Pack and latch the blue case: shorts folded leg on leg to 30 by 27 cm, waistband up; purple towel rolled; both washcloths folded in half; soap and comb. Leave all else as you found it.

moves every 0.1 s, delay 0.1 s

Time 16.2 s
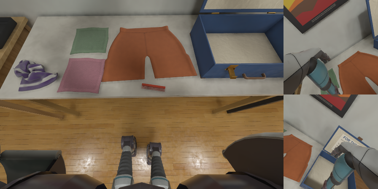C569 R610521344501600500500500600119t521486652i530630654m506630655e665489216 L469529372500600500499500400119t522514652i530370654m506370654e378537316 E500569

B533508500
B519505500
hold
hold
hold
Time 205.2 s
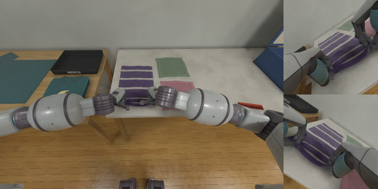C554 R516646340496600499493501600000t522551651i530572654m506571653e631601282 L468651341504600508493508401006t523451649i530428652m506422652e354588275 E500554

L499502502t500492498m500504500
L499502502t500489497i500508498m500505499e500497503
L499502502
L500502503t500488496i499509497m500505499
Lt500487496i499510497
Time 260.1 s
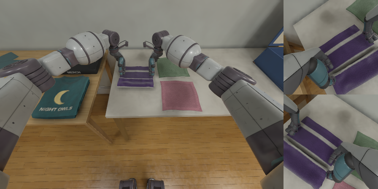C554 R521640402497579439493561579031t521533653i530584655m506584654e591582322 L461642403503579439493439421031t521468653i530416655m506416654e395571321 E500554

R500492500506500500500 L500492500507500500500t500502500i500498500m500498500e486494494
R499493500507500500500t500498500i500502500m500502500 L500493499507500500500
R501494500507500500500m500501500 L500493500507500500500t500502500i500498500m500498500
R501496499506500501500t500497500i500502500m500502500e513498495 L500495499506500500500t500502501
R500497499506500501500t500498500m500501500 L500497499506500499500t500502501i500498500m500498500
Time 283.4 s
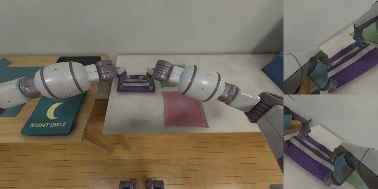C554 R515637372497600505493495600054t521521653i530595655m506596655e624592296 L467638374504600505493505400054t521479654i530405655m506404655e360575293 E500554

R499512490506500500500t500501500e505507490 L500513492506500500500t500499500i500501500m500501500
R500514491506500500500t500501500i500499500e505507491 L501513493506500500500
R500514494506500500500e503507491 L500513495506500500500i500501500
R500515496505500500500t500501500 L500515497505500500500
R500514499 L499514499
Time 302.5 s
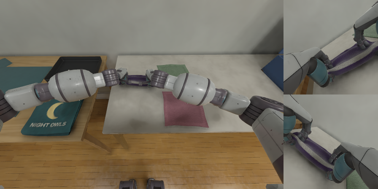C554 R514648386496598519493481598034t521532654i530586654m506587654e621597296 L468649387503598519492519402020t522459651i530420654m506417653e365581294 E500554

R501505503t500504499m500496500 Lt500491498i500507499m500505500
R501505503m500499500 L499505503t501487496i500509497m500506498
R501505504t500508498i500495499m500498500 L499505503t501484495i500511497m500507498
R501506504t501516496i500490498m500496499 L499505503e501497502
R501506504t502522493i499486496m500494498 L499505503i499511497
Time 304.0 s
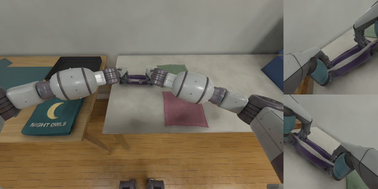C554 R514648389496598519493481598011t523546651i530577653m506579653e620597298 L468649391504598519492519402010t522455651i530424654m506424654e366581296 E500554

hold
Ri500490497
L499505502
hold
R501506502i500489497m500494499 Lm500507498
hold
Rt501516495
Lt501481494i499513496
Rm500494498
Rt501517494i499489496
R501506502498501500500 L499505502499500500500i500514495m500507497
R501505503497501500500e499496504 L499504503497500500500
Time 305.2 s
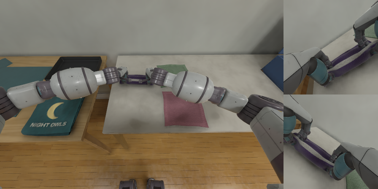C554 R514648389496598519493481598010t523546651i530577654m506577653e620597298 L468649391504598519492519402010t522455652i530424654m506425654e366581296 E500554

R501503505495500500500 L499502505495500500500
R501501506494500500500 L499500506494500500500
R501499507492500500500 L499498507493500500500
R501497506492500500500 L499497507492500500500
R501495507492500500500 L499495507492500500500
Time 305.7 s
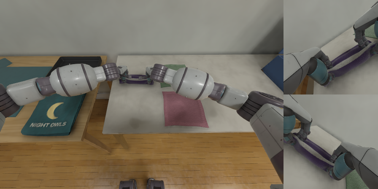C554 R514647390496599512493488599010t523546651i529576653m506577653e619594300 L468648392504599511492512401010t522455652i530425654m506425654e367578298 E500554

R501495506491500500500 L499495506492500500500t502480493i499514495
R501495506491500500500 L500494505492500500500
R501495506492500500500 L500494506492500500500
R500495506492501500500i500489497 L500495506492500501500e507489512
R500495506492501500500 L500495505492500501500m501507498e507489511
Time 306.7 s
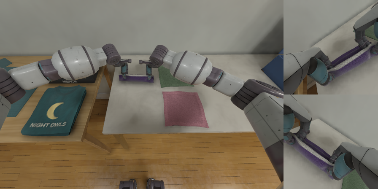C554 R515641394496599484494516599009t523546652i529575653m505576653e612587309 L468643396503599484492484402009t522456652i530426654m506427654e374570308 E500554

R500495506492500500500e491491510 L500496506492500500500
R500497505492500500500t501519493i500488496m501494498 L500496505492500500500
R500496506493500500500 L500496504492500500500
R500496505492500500500 L500496505492500500500m500506497
R500496505492500499500 L500496505492500500500i499513496
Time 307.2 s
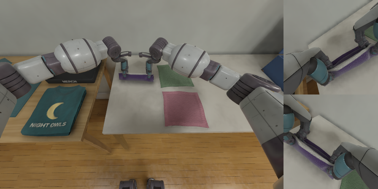C554 R515639397496596471494529595009t523546652i529574653m506575653e608583314 L468640398503596471492471405009t523456653i530427654m506427654e379568312 E500554

R500497505492500500500 L500496505492500500500
R500497506493500500500 L500497505492500500500m500506498
R500497506492500500500 L500497506492500500500t502478492
R499497505492499500500 L500497506492500500500
R500498506492500500500 L500497506492500501500e514494510
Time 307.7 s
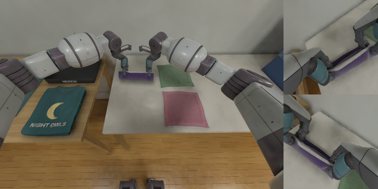C554 R515637399496591458494542591008t523546652i529574653m506575653e602581318 L467638400504591458492458410009t522456653i530427654m506427653e384567316 E500554

R501498506492500499500 L500498506492500501500e514494510
R500498507492500499500 L501498506493500500500
R500498507493500500500m500494499 L500499507492500500500
R500500508493500500500 L500499508492500500500
R500501508492500500500 L500500508492500500500
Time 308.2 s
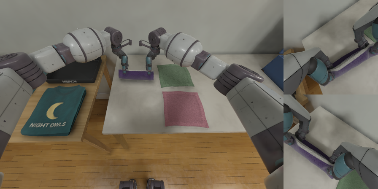C554 R515635401496584446494554584008t523546652i529574653m506575653e594579322 L468637403503584446492446416009t522456653i530427654m506428653e392565321 E500554

R500502510492500500500t501520493m500494498 L500502510493500500500m500506498
R500503512492500500500 L500504512492500501500
R500505514493500500500 L500505514492500501500i499513496
R500508515493500499500t501521492i500488496 L500507515492500500500
R500509516493500499500 L500508516493500500500t502477492
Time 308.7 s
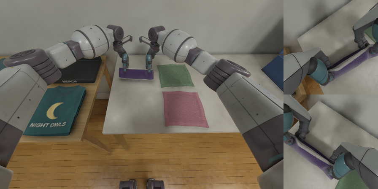C554 R515636406496576435493565576008t523545652i529574653m505574653e583576327 L468637408503576435493435424008t522456653i530427654m506428653e405565327 E500554

R499509516494500500500m501494498 L500510515494500501500i500513495
R500511514496500500500 L500511514496500501500m501506498
R501513513497499499500 L501512513497501501500i500513495
R501511511498499499500 L501511511
R500508509 L501509508499500500500
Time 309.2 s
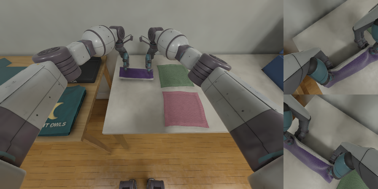C554 R515641414496569427493572569008t523545653i530573653m506574653e565573331 L467642415503569427493428431008t522457653i530428654m506428654e423566332 E500554

R500506505 L499506504
R499503501500500500500
hold
L500500500
hold
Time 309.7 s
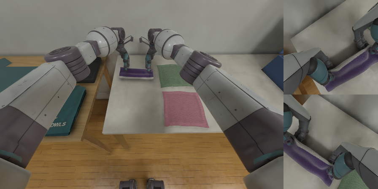C554 R515643416496568427493573568008t523545653i530573653m506574653e558571332 L468645417503568427493427432008t522457653i530428654m506428654e430566333 E500554

hold
R500499500t501520493i500489497 L500499500t501478492
Rt500511496i500494498m500497499 Lt501486496i499507498m500503499
R500498500t499499499i500501500m500502500 L500498500t499498499i500499500m500497500
R500498500t498495500i500503501m500502501 L500498500t499502500i500497501m500497501
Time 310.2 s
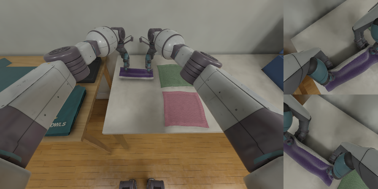C554 R515643416496568427493573568009t523544653i530574653m506574654e558571332 L468644417503568427493427432009t522457653i530427654m506428654e430566333 E500554

R500498500t498492500i500506501m500506501 L500498500t499505500i500494501m500494501
R500498500t499494501i500504501m500504501 L500498500t499502500i500498500m499498501
R500498500t499492500i499506500m500507500 L500498500t499504499i500496499m499495500
R500498500t500496500i500503500m500503500 Lt500504499i500496499
Rt500498500 L500499500t500505500
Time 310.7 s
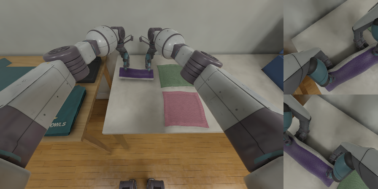C554 R515642416496568427493573568027t521534653i530581655m506582655e558571332 L468643417503568427493427432022t521463653i530421654m505421655e429566333 E500554

Lt500501500i500499500
Rt500501500 Li500499500m501501500
Lt501494499i500502500m501502499
Lt500499500i500500501m501500500
Lt500499500i500501500m500501500
R502500501 L499500501t500502501m500499500
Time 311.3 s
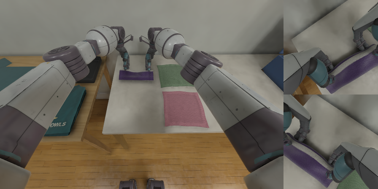C554 R515641416496568427493573568028t521534653i530582655m506582655e558571332 L468643417503568427493427432023t522463653i530419655m506420654e429566333 E500554

R505500503501500500500 L496500503501500500500
R508499506503500500500t500499500i500501500m500501500 L492499506502500500500t500502500i500499500m500498500
R512499509504500500500 L488499509504500500500
R512498510505500500500t500498500i500502500m500502500 L487498510505500500500t500502500i500498500m500498500
R510498509506500500500t500498500e517498499 L489498509506500500500
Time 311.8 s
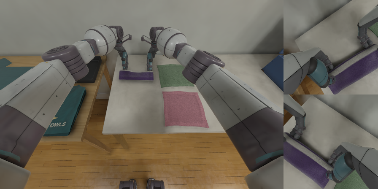C554 R518641419496571429493570571029t521533653i530583655m506583655e560571332 L464643420503571429493430429026t521465653i530418654m506419654e429565333 E500554

R506497506507500500500t500497500i500502500m500502500e523500498 L493497506507500500500t500502500i500498500m500498500
R504496503507500500500 L497496503507500500500t500502500
R501494501507500500500i500502500m500502500 L499494501507500500500t500503500i500498500m500498500e474496495
R500493500507500500500 L500493500507500500500t500502500e475495495
R500493500507500501500t501498500i500502500m500502500 L499492500507500500500t500502500i500498500m500498500e475495494
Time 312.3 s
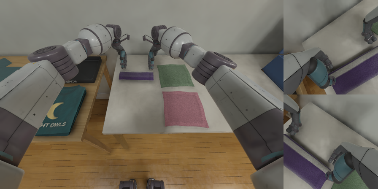C554 R521640421497579438494562579035t521530653i530586655m506586655e570571331 L462641423503578438493438422032t521468653i530416654m506416654e419565331 E500554

R500493500506500501500m500502500 L500492500506500500500
R500493500506501500500t500497500i500502500m500502500 L500493500506500499500t500502500i500498500m500498500
R500492501506500500500 L500493500507500499500m500498500
R500494500507500500500t500497500i500503500m500503500 L500494499507500500500t500503500i500497500m500497500
R500495499507500500500 L499495499507500500500t500503500m500497500
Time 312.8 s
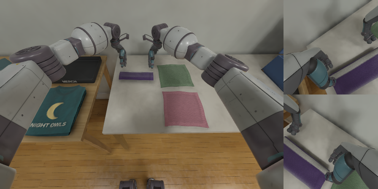C554 R521636422497585448493552585040t521527653i530588655m506588655e580572329 L461638423503585448492448415037t521470653i530413654m506413654e408563328 E500554

R500496498507500500500t500498500i500503500 L500496499507500500500t500503500i500497500
R500497498506500501500t500495500i500505500m500504500 L500497498506499499500t500505500i500495500m500495500
R499498497506500501500t500497500i500502500m500502500 L501498497506500499500t501503500i500498500m500498500
R499498497506500500500t500495500i500504500m500505500 L501498496507500500500t501505500i500495500m500495500
R498498495507500500500t500498500i500501500m500502500 L501498495507500500500t500502500i500499500m500498500
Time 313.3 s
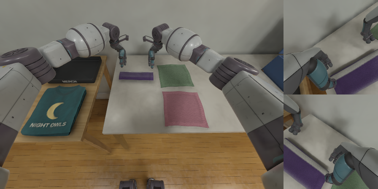C554 R521635421496591458493542591050t521523653i530593655m506593655e589574326 L462637423503591458492458409047t521475653i530408654m506408654e399563325 E500554

R497498495507500500500t500495500i500504500m500505500 L502498494506500500500t500505500i500495500m500495500
R498498494506500500500t500498500i500502500m500501500 L501499494506500500500t500502500i500498500m500498500
R497498494506500500500t500496500i499505500m500504500 L503498493507500500500t500505500i500495500m500496500
R497499493507500500500t500499500i499502500m500501500 L502499493507500500500t500502500i500499500m500499500
R496499491507500501500t500495500i500504500m500505500 L502499492507500500500t500505500i500496500m500496500e484498492
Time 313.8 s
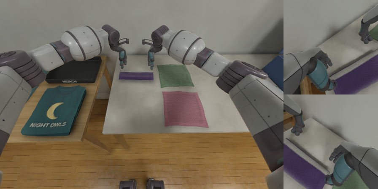C554 R519634419497595469494531595059t521518653i530598655m506598655e596576323 L463636420503595470493470405058t521481653i530403654m506403655e391563321 E500554

R495498491506500501500t500498500i500501500m500502500e514501494 L503499491506500499500t500502500i500498500m500498500e485498492
R496498491506500500500t500495500i500504500m500505500 L503498490506500499500t500505500i500495500m500495500
R494497491507500500500t501499500i500502500m500501500 L504498489506500500500t500502500i500498500m500498500
R495500489507500500500t501495500i500505500m500504500 L503499489507500500500t500505500i500496500m500496500
R495500489506500500500t500498500i500502500m500501500 L504499489507500500500t500502500i500499500m500499500
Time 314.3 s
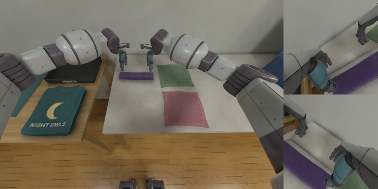C554 R517633415497598481494519598067t521514653i530602655m506602655e603577319 L464635415503598481493481402066t521485653i530399654m506399655e383563317 E500554

R494499489506500500500t500495500i500504500m500505500 L504499488507500500500t500505500i500496500m500495500
R494500488506500500500t500499500i500501500m500502500 L505500487506500500500t500501500i500498500m500498500
R494500487507500500500t500496500i500504500m500505500 L505501486506500500500t500504500i500495500m500495500
R494500487506500500500t500498500i500502500m500501500 L504500487506500500500t500501500i500498500m500499500
R494499488506500500500t500495500i500505500m500504500 L504500487506500500500t500505500i500496500m500496500
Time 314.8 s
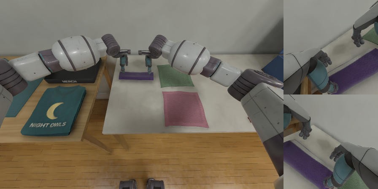C554 R514633409497600493494507600077t521510653i530607655m506607655e608580315 L467635410503600493493493401076t521490653i530394655m506394655e377565312 E500554

R495500490505500500500t500498500i500502500m500501500 L503499489505500499500t500502500i500499500m500499500e492500494
R496501492503500500500t500495500i500504500m500505500 L503500491503500499500t500505500i500496500m500495500
R497500494502500500500t500493500i500506500m500507500 L502500495502500500500t501507500i500493500m500493500
Rt500490500i500510500m500510500 Lt501510500i500490500m500490500
Rt500489500i500511500m500511500 Lt500511500i500489500m500489500
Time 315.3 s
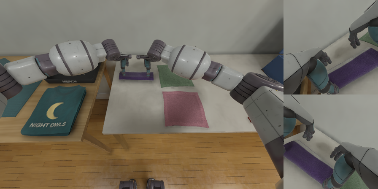C554 R512633405497600500494500600091t521502653i530614655m506614655e610582313 L468634406503600500493500400090t521497653i530387655m506387655e374565309 E500554

Rt500489500i500511500m500511500 L500500500t500511500i500490500m500489500
Rt500492500i500506500 Lt500509500i500492500m500491500
Ri500503500
R500501500
R500503500 L500503501
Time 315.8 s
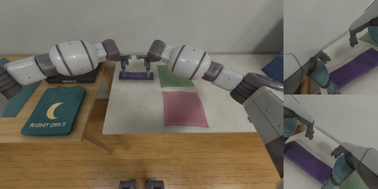C554 R512633405497600500494500600116t521489653i530626655m505626655e610582313 L468634405503600499493500400118t521511652i530373655m506373655e374565309 E500554

R500506499 L500506502
R500510498e501501498 L500511503
R500513497 L500513504
R500516498 L500516503
R500519498 L501518501t501501500
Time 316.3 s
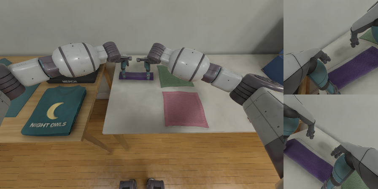C554 R512637405497600500494500600117t521489652i530627655m505626655e610583312 L468639407503600499493500400117t522510653i530373655m506373655e375567309 E500554

R500519500 L500519500t500501500
R500518500 L500519500
R499518500 L500518500
R499517499 L500516500e502505500
R500513500 L500513500
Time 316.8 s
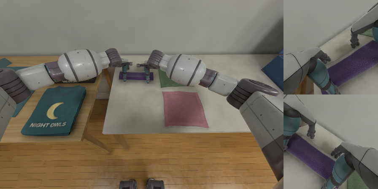C554 R511647404497600499494500600117t521489652i530627655m505626655e609588310 L468648407503600499493500400118t521512653i530373655m506373655e376572309 E500554

R501509500e501501500 L500510500
R500505500e501499500 L500505500
Rm500501500
hold
hold
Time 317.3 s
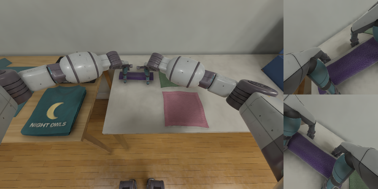C554 R511649405497600501494499600117t521489652i530627655m505627655e609589310 L468651407503600500493500400118t521511653i530373655m506373655e377573309 E500554

Rm501501500
Rt500503501m501500500 Lt500498501i499499500
Rt500504501 Lt500497501i499502500m500503500
Rt500507502i500497501m500499500 Lt500495501i500501500m500501500
Rt500510502i500495501m500497500 Lt499500500i500497499
Rt500512502i500493502m500496501 Lt499500500i500497499m500501500
